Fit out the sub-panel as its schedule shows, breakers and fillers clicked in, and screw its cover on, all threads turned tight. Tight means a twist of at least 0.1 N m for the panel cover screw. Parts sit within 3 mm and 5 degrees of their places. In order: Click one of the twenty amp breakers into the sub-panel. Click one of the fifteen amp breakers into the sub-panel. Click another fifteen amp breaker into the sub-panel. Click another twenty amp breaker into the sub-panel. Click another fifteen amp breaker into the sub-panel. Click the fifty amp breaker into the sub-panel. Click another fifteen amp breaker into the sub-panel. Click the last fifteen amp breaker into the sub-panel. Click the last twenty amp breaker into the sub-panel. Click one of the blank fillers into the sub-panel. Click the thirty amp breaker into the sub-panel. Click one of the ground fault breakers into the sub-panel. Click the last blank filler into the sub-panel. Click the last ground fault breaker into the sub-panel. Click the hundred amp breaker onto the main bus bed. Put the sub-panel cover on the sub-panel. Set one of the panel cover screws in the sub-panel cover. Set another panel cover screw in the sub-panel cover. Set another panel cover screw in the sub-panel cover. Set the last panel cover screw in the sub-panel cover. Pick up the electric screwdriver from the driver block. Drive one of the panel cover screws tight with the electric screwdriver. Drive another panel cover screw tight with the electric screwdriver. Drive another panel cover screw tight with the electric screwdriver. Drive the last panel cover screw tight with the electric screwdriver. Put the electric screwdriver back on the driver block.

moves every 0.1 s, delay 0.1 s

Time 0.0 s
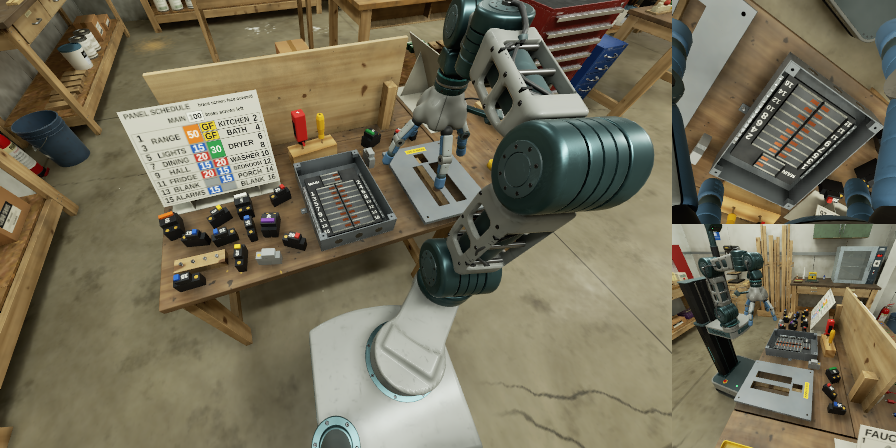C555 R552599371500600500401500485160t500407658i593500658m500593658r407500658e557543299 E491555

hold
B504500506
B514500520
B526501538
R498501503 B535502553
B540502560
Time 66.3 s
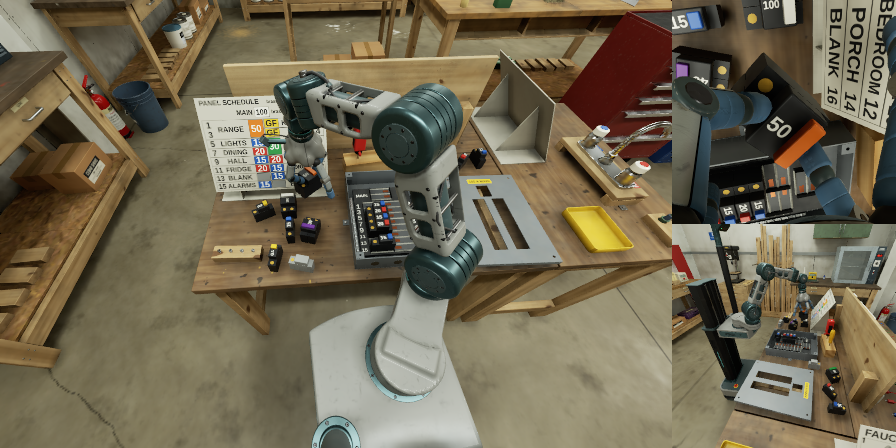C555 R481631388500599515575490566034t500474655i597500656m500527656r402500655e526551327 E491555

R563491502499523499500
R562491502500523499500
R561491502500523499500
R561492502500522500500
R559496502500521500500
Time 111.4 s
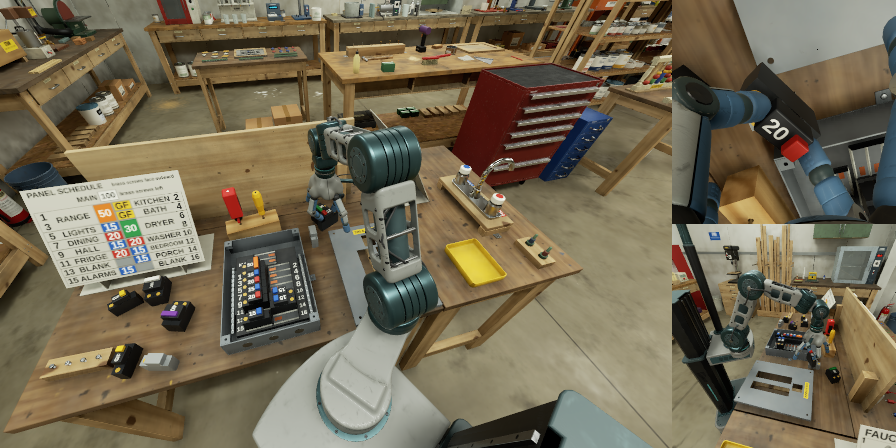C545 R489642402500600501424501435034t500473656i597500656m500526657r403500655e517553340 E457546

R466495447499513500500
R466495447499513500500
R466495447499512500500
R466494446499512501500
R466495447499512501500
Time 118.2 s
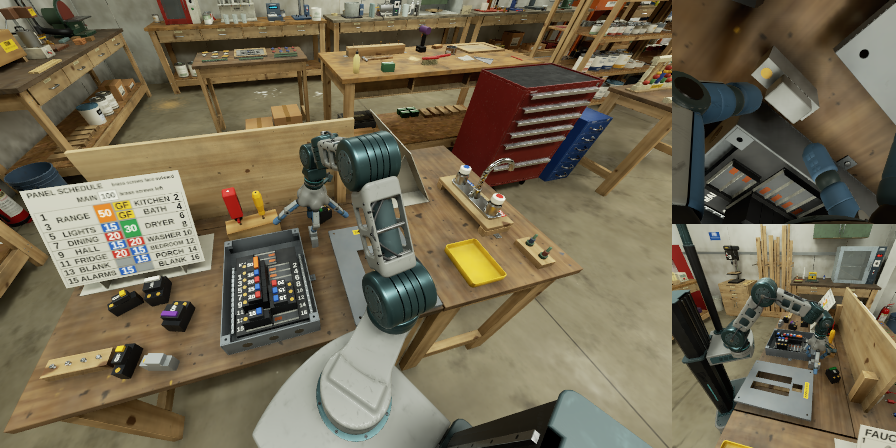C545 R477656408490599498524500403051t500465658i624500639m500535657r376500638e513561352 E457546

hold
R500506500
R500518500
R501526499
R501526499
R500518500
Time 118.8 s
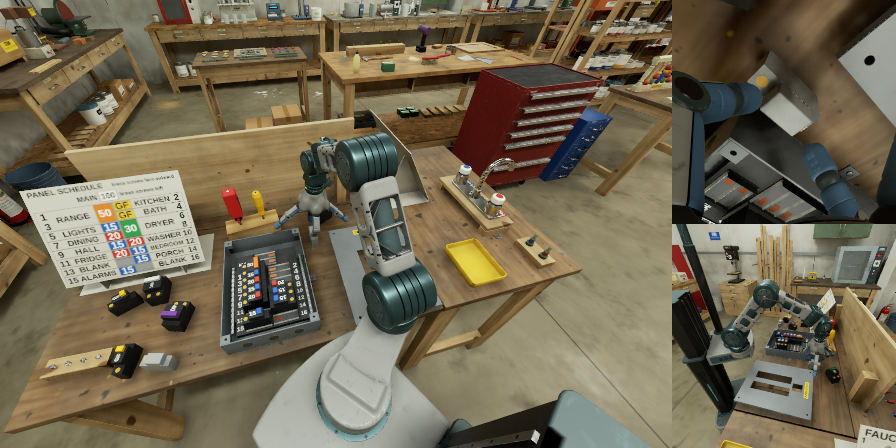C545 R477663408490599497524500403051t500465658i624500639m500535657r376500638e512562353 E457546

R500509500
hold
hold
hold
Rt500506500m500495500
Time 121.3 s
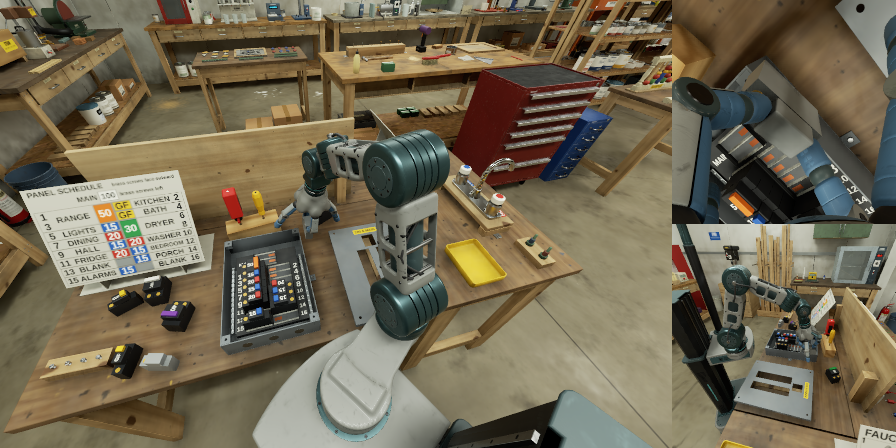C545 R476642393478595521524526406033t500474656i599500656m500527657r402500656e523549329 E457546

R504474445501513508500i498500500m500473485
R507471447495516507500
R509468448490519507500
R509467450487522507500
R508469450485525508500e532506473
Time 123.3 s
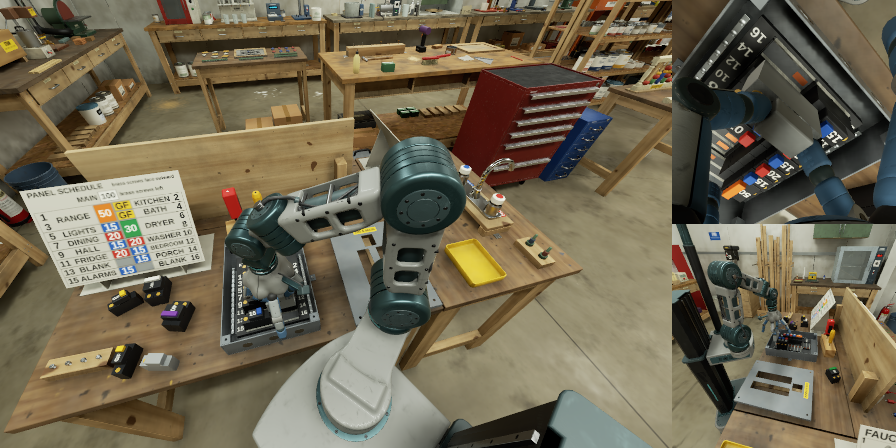C545 R460645330498600510404501474033t500474656i597500655m500527656r402500656e524546314 E457546

hold
hold
R500510500
R501521500499500501500
R501526501500500501500
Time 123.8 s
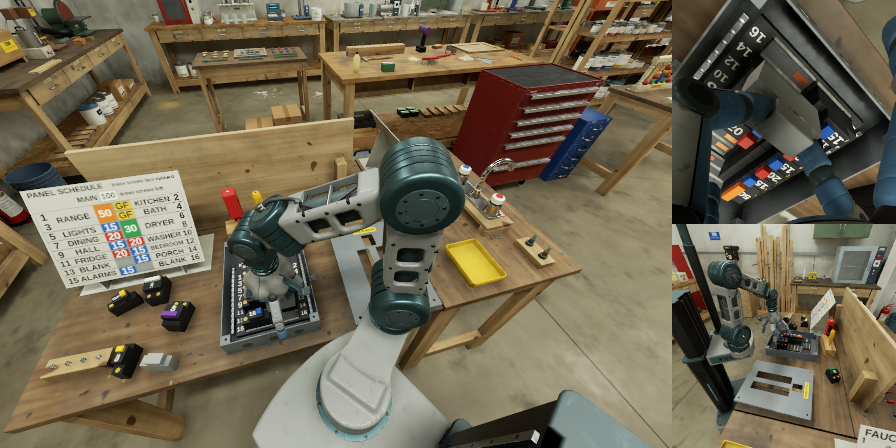C545 R460647330497600510404500474033t500474656i597500655m500527656r402500656e524546314 E457546

R501525500502500502500
R500524499505500502500
R500522499507500502500
R500518500t500517493m500472485
R500515500500500500500
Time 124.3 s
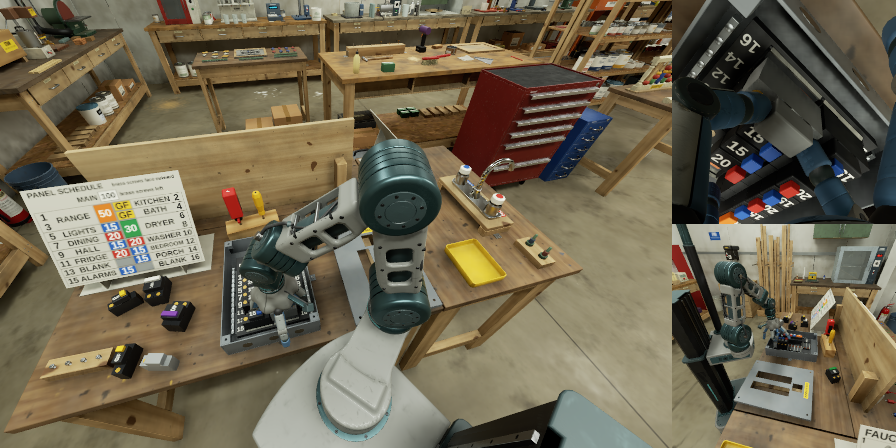C545 R461660330495599516404499473033t500474656i597500655m500527656r402500656e517547314 E457546

R500509501498500500500
hold
Rt500518492
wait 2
R500510500t500526485i502500500m500461474r499500499
R500516500t500531481m500455467
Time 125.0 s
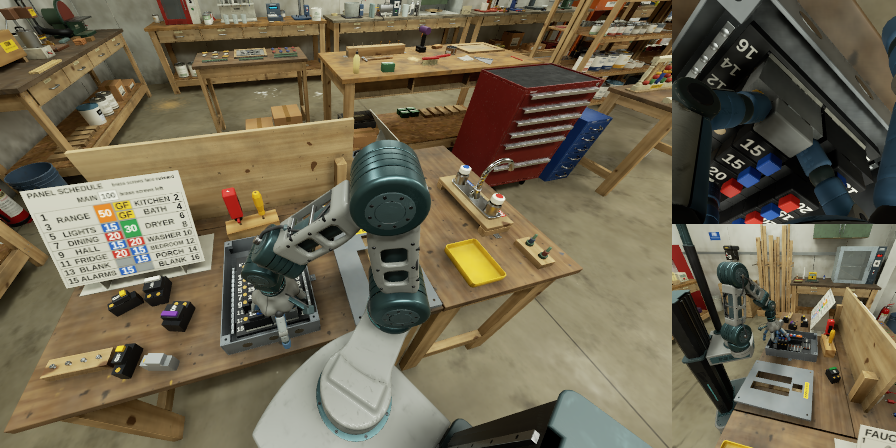C545 R460662330495599514404499474033t500474656i597500655m500527656r402500656e514548315 E457546

R500517501t500532481i501500500m500454466
Ri499500500r501500500
hold
hold
R500506500
R500497500
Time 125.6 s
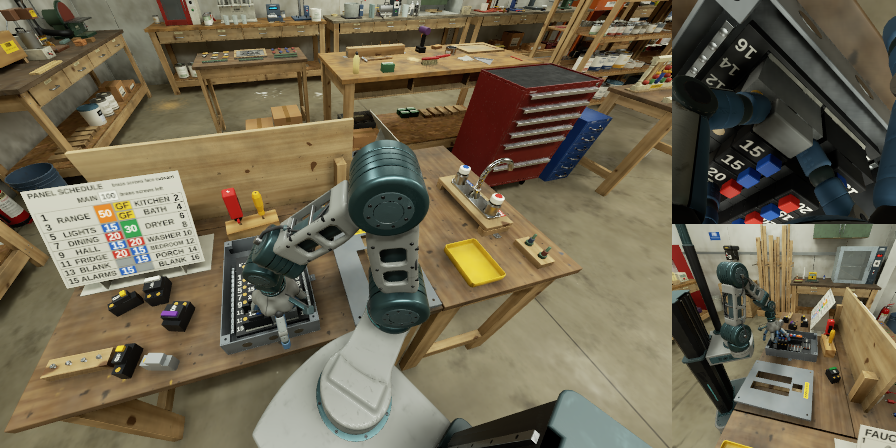C545 R460663331494599515404498474033t500474655i597500655m500526656r403500655e514548315 E457546

R500495500
hold
hold
R499498500t500524487m500463476
R499500499t500509496m500486494
Rt500499500m500501500
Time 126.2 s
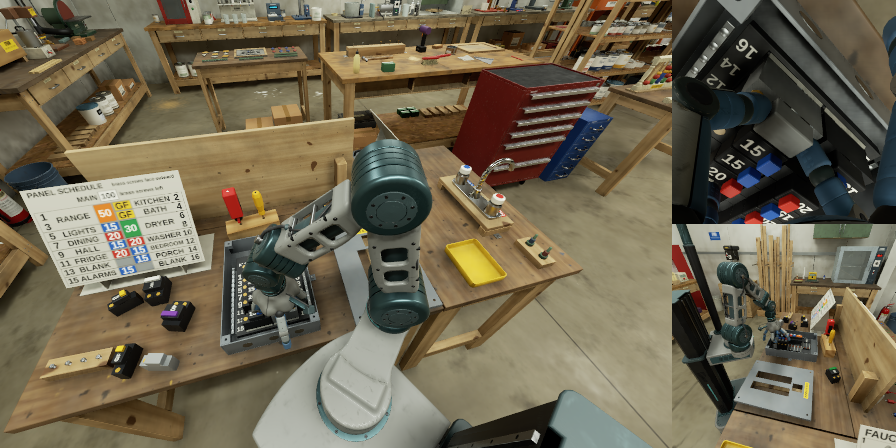C545 R461663330495599514404499474033t500474655i597500655m500526656r403500655e515548315 E457546

R499498500t500497500m500503500
R500487500t500496500m500505500
R500474500t500501500m500501500
R501465503500499500500t500496500i508500496m500505500r492500496e526498495
R502464510500498499500t500495501i517500491m500505501r483500491
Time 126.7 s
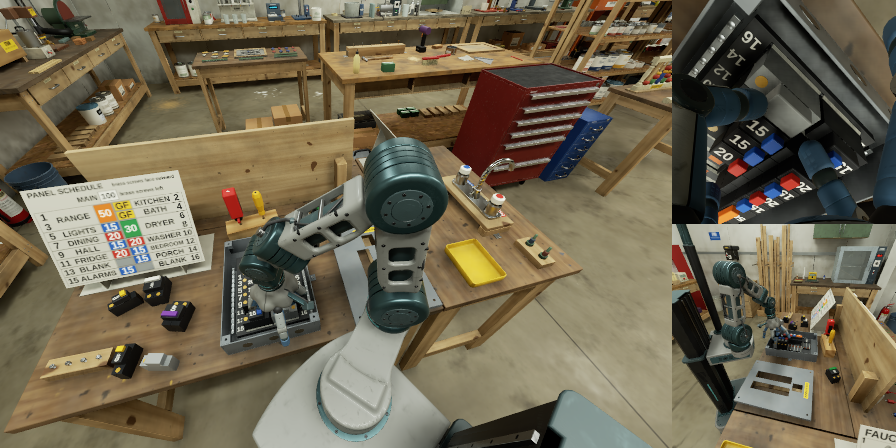C545 R460657330494599514404498473041t500470656i597500655m500530656r403500655e519547315 E457546

R507476530499495499500t500494501i516500491m500506501r484500491
R510491551498492499500t500496501i514500490r483500488
R512500562498491499500i512500491r488500491
R513502563498490499500i509500492r491500493
R513502564498490498500i506500495r495500496
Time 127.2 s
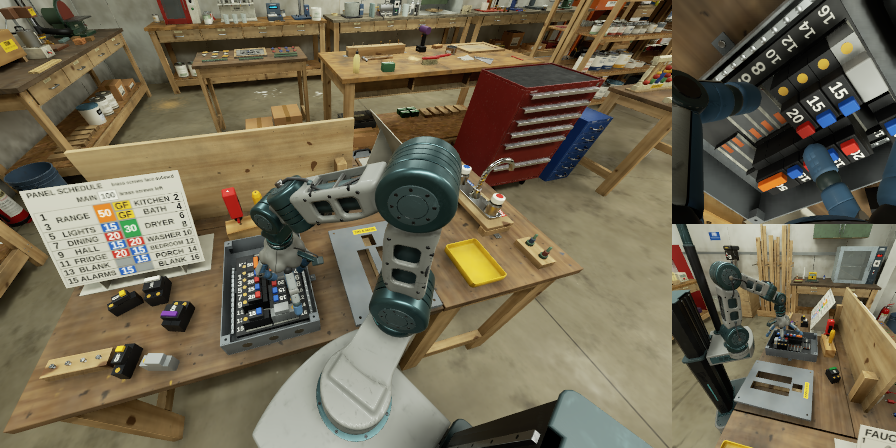C545 R465647352494599511408498462053t500464657i620500642m500536657r380500641e525546315 E457546

R513502565499490498500
R513502564499490499500i501500499r499500499
R513502564499490499500
R513503564499490498500
R512503564499490498500
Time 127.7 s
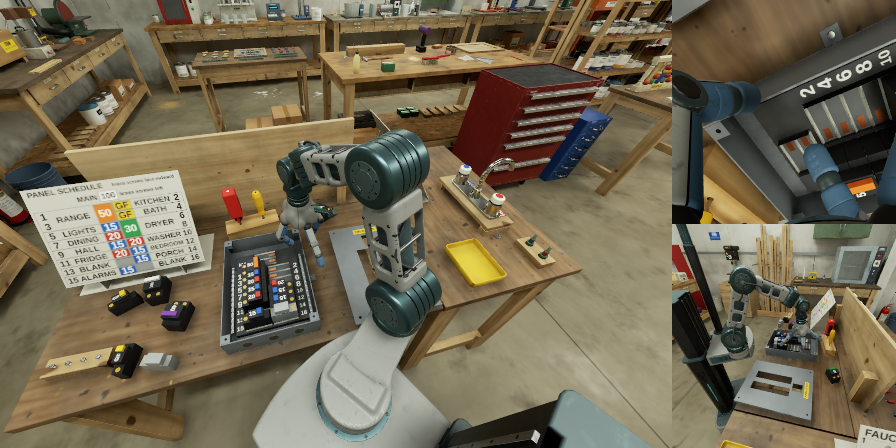C545 R472647385495600505417499445053t500464657i624500638m500536657r376500639e517550329 E457546

R512502564499490498500e488522543
R512502564499490498500
R513503564499490498500
R511503563499490498500
R510506560500490498500
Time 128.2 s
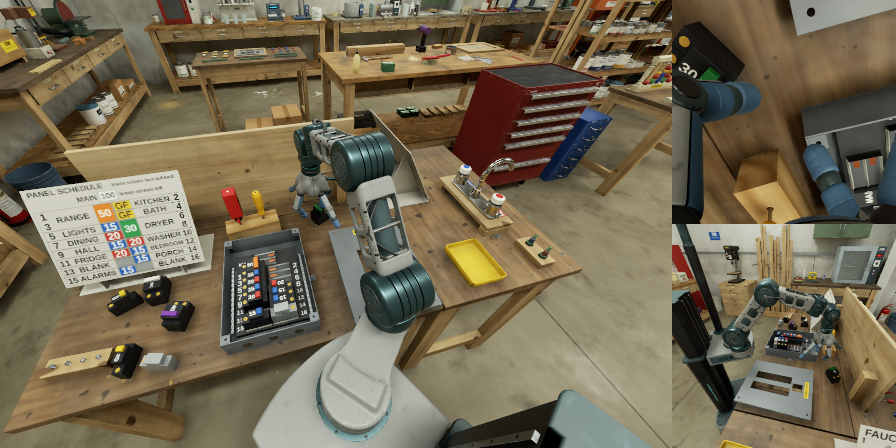C545 R479648419498600501428499430053t500464657i624500638m500536657r376500639e510561353 E457546

R509510554500491498500
R506518537500494499500
R502523519
R500516506
R499506501
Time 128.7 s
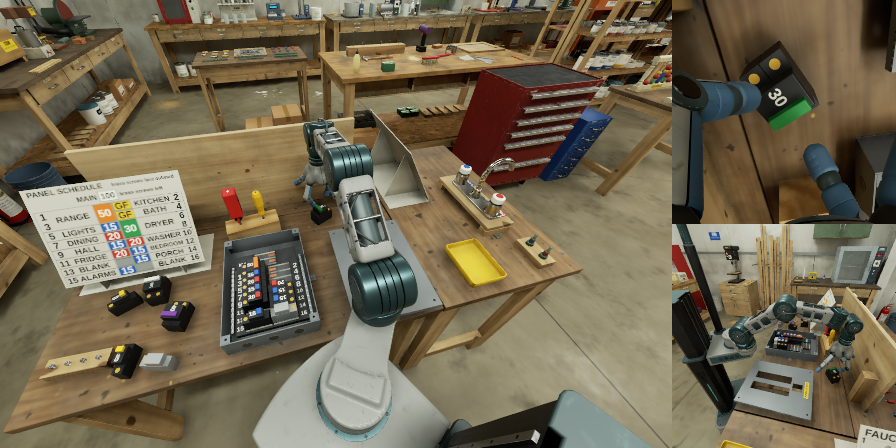C545 R483656438500600499437499423053t500464657i624500638m500536657r376500639e505577371 E457546

R499501500
hold
hold
R500512499
R500524499
R500528499
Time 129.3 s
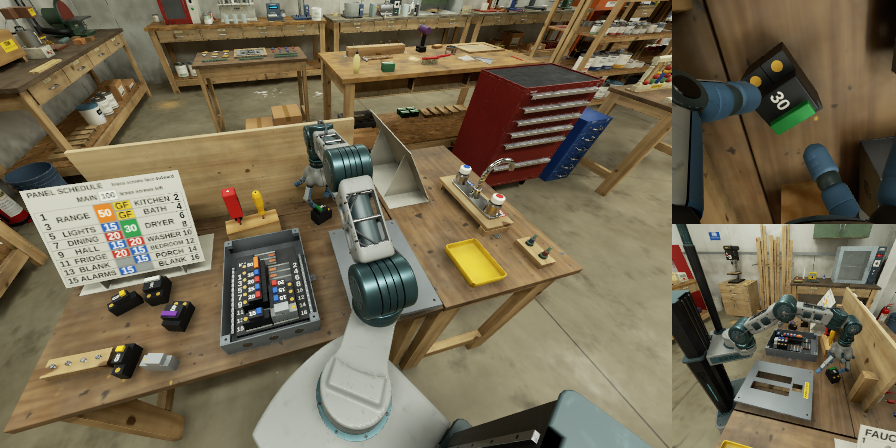C545 R483657438500600500436500423053t500464657i624500638m500536657r376500639e505577371 E457546

R499524499
R499514500
hold
R500500500
Rt500499501
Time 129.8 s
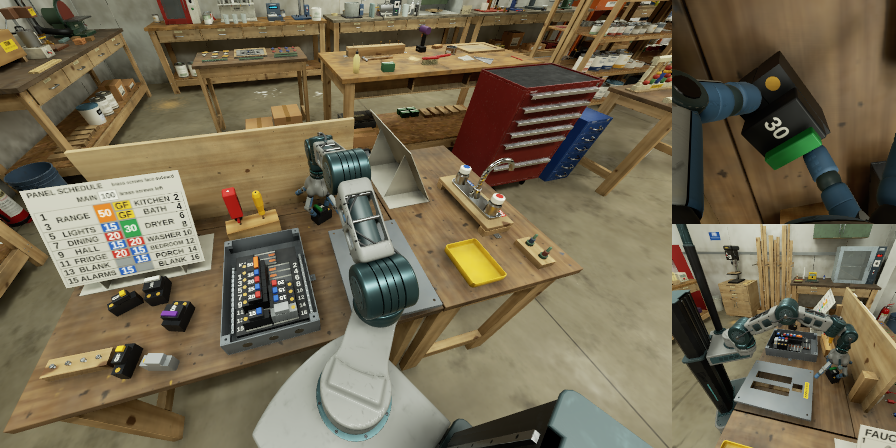C545 R483668438500600500436500423053t500464657i624500638m500536657r376500639e504581373 E457546

hold
hold
Rt500498500
R501501500
hold
Rt500498501
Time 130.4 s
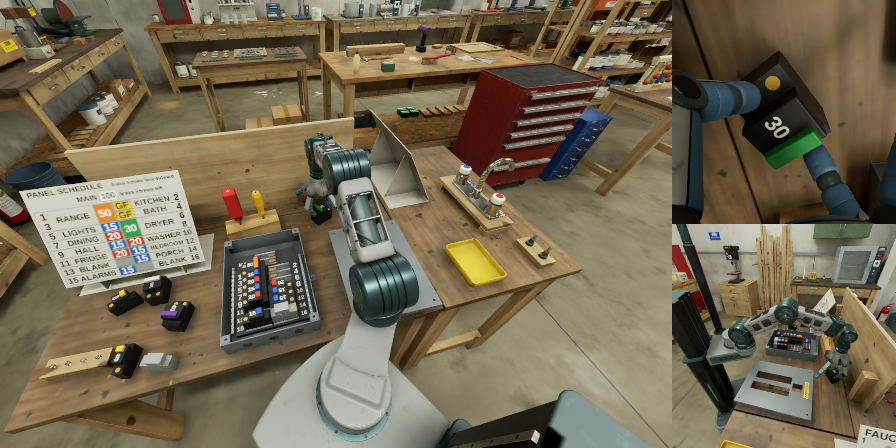C545 R483668438500600500436500423054t500463657i624500638m500536657r376500639e504580373 E457546

hold
hold
Rt500511500m500489500
Rt500512500
Rt500512500m500489500
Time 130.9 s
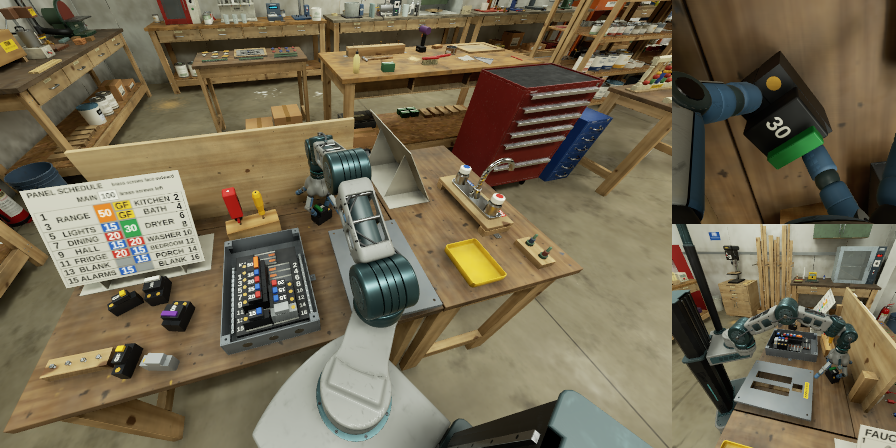C545 R483668438500600500436500423045t500468658i624500638m500532658r376500639e504580373 E457546

Rt500504498i499500500m500492497
Rt500510494i497500503m500482491r503500503
Rt500517490i493500506m500472484r507500506
Rr507500506
Rt500519492i493500505m500473486r507500506
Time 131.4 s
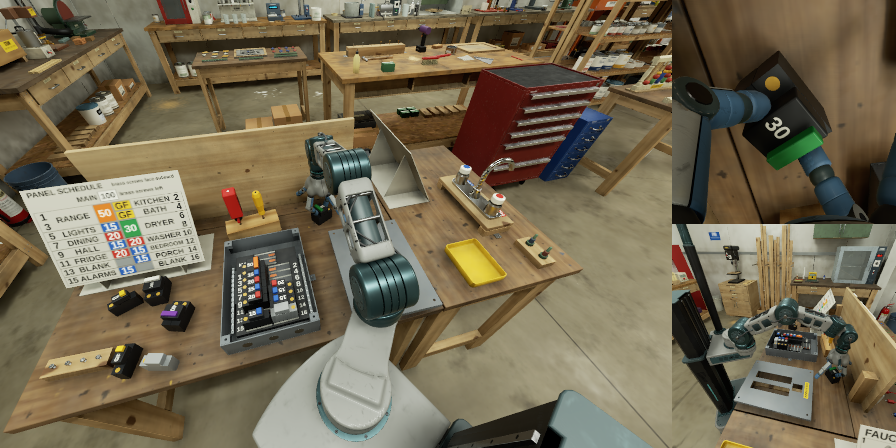C545 R483668438500600500436500423034t500473656i619500642m500526656r380500642e504580373 E457546

Ri493500505r507500505
Ri493500505r507500505
Ri493500505r506500504
Ri493500505r507500505
R500493500i493500504r507500504
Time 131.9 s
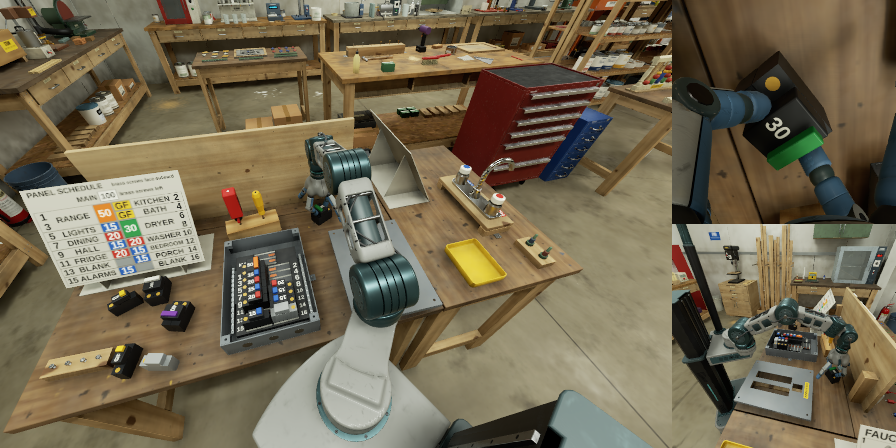C545 R483668438500600500436500423034t500474656i609500650m500527657r390500649e504580373 E457546

R500479500e502495497
R499465499t500518491i496500502m500472485r501500500e502489494
R499456495500501500500i495500502r503500501e502485491
R495457486500503500500i495500502r504500502
R489465471500505500500i495500502r505500503
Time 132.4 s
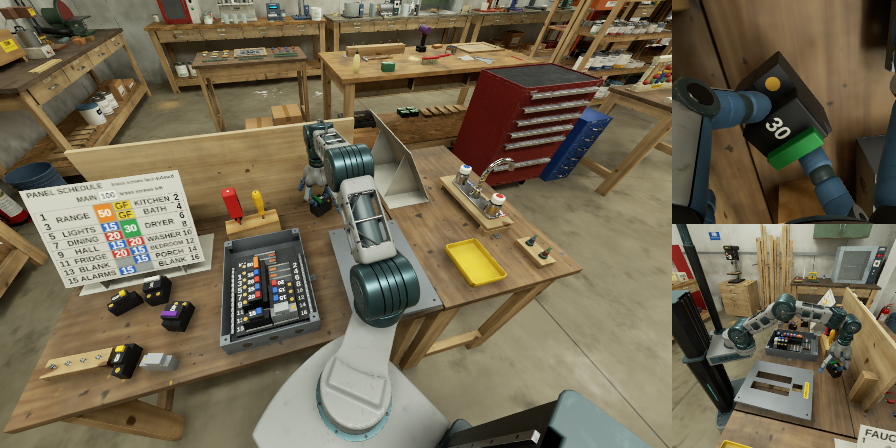C545 R482653437500600500436500424034t500474656i601500654m500527657r397500653e505576370 E457546

R484476457500507499500r505500502
R481485449500508499500
R480491446499509500500
R480493445499509501500
R480493444499509500500
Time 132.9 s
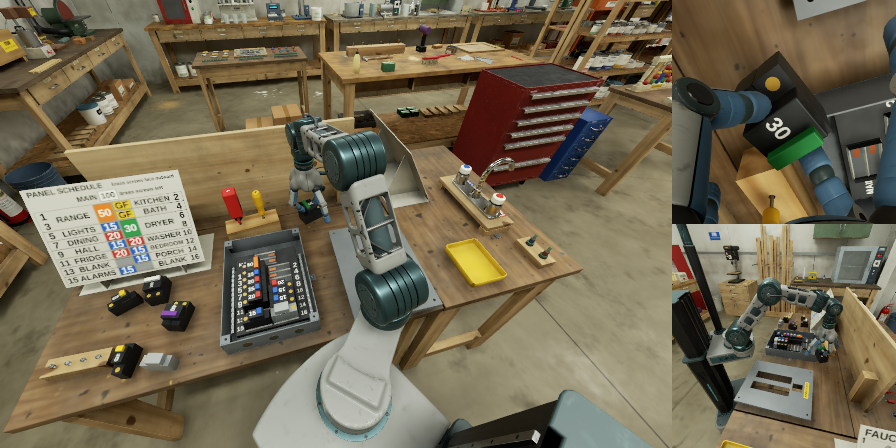C545 R473643413500600501426500433034t500474656i598500655m500527657r403500656e507561353 E457546

R479493444499509500500
R479494445499509500500
R479494445499509500500
R479493445499509500500
R478493444499509500500
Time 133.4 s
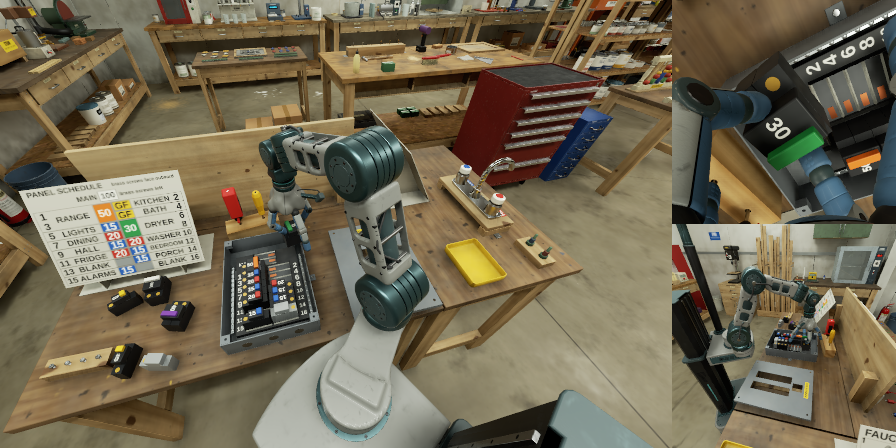C545 R463640384500600501416500447034t500474656i598500655m500527657r403500656e509552335 E457546

R480495446499509500500
R481499449499509500500
R484506460499507500500
R490515476
R496517490499501500500
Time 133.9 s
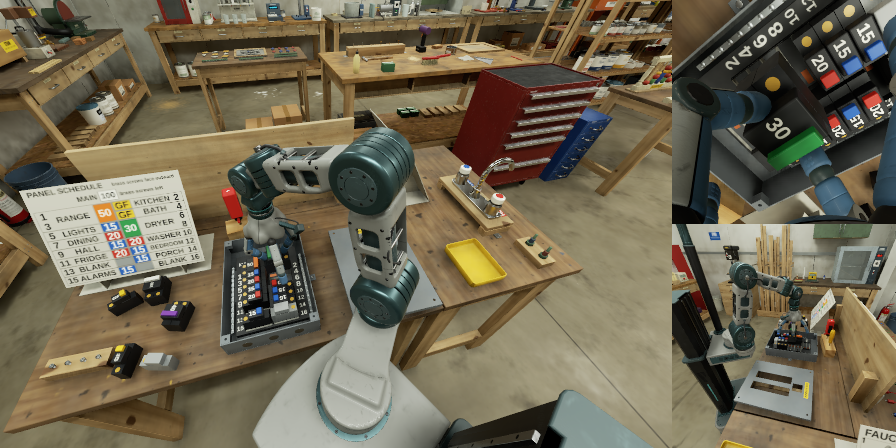C545 R454641360500600501409501459034t500474656i598500655m500527657r403500656e511548325 E457546

hold
hold
R500499500
hold
R500501500
R500509501500502501500e499505503
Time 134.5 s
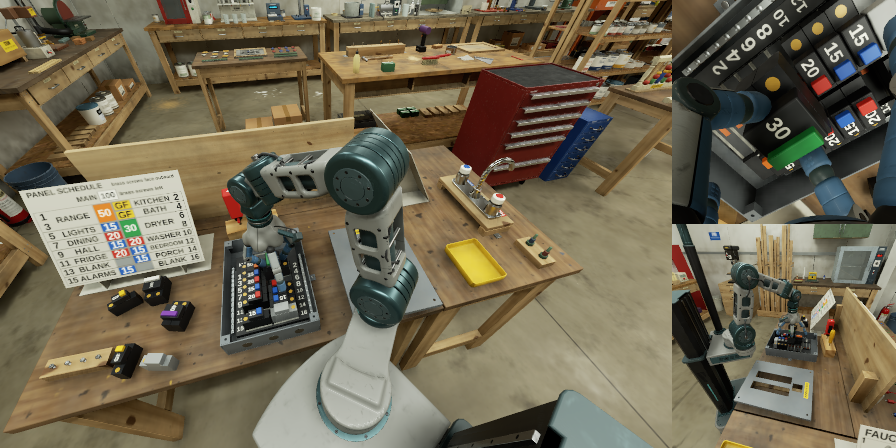C545 R453644358500600500408500460034t500474656i598500655m500527657r403500656e509548325 E457546

R500519502499503501500
R501523501497502500500
R499523501494501498500
R499518501491500496500
R500513502489500495500
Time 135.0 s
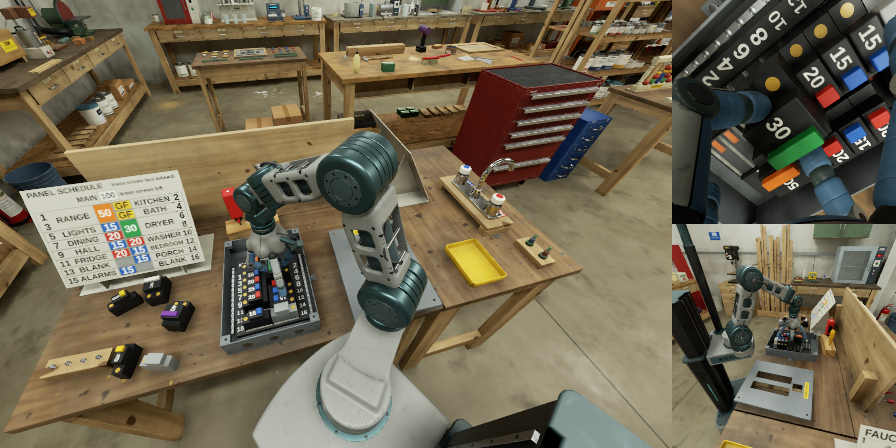C545 R453654358501600496407499463034t500474656i598500655m500527657r403500656e505551329 E457546

R499511502488500495500
R499510501489500496500
R500506499493499497500
hold
hold
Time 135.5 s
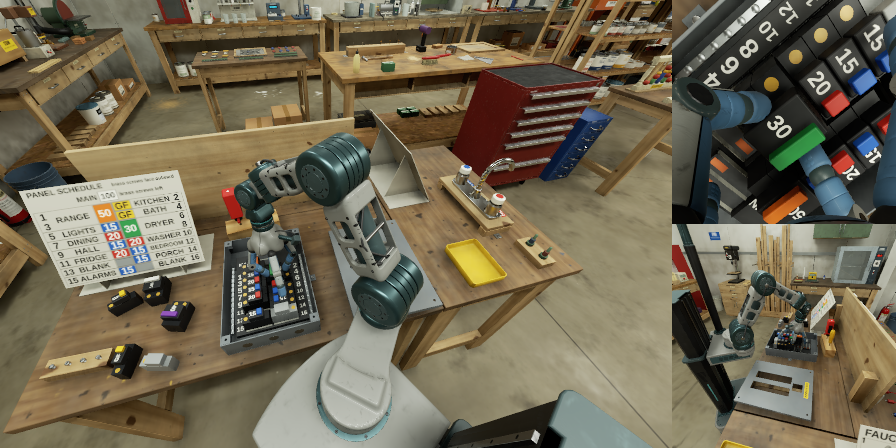C545 R453659359508597479407499463034t500474656i598500655m500527657r403500656e497556338 E457546

R501500498499500500500
hold
hold
R501500497501499500500t500517492
R501501496503500501500
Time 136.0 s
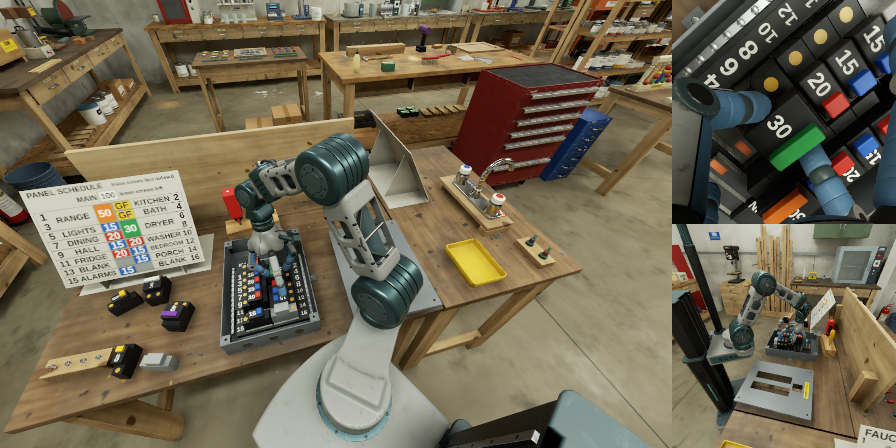C545 R453659359508597478407499463034t500474656i598500655m500527657r403500656e497557339 E457546

R501501495504500502500
R502502496504500501500
R501506497
R501510498501500500500
R501508498
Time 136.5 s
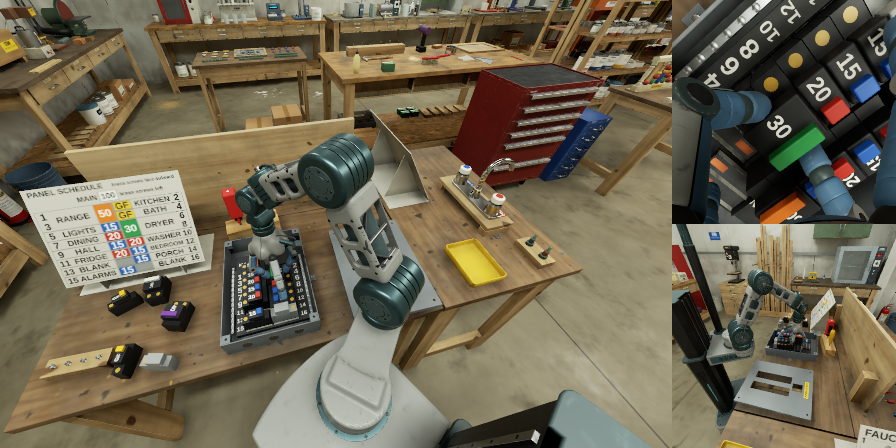C545 R453660358506599484407500463034t500474656i598500655m500527657r403500656e498555336 E457546

hold
hold
R500511499t500526486i501500500m500460474r499500500
R501517499t500531482m500454466
R501518498t500532481m500454465
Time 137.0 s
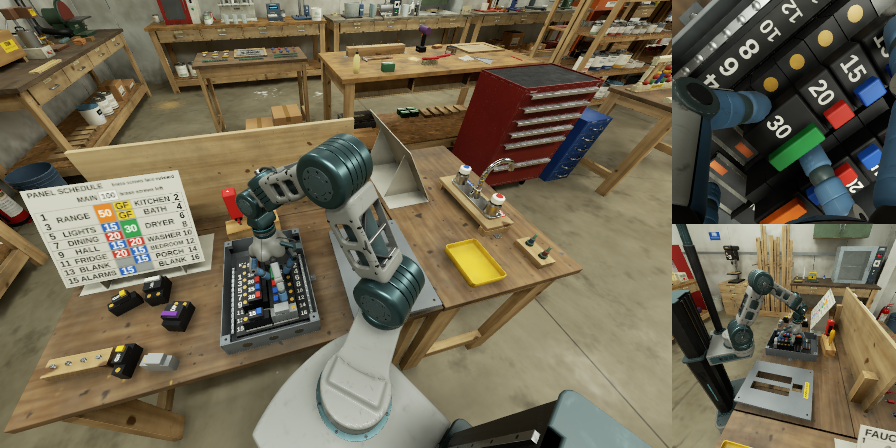C545 R452662359505599485407499463034t500474656i598500655m500526656r402500655e497556336 E457546

Ri499500501r501500500
hold
hold
R501506498
R501497498
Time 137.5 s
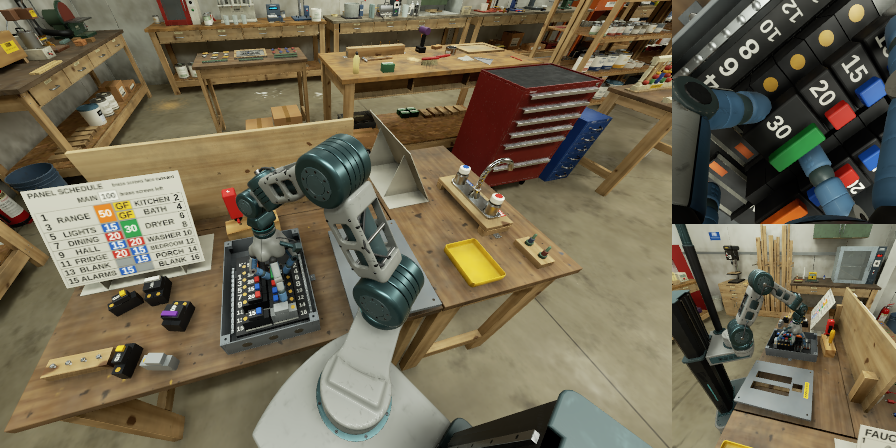C545 R452663359505599485407499463033t500474655i599500656m500526656r403500656e497556337 E457546

R501495498
hold
hold
R500498499t500525487m500463477
R500500499t500509496m500486494
R500501499t500499500m500501500
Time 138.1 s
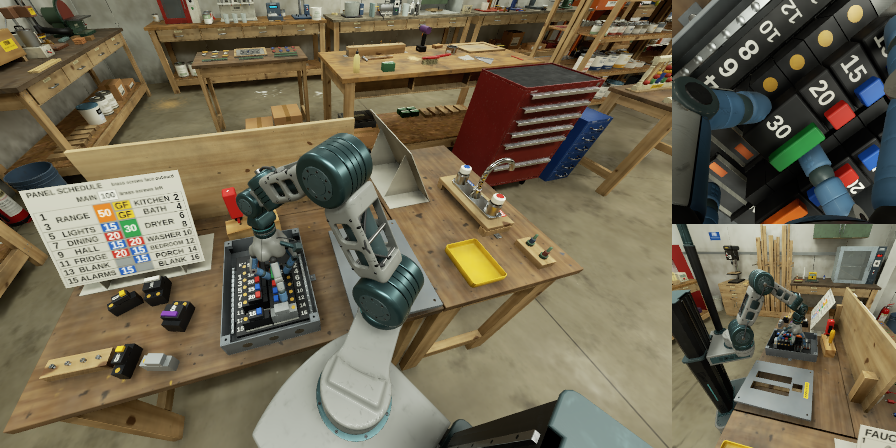C545 R453662358506599484407499463033t500474656i598500656m500526656r403500656e498555336 E457546

R500499499t500497500m500503500
R500488499t500495500m500505500
R500475499t500493501i507500497m500508501r488500494
R498464500500501500500t500493501i519500488m500508501r485500492
R493463499500504500500t500496501i519500488m500505501r482500489
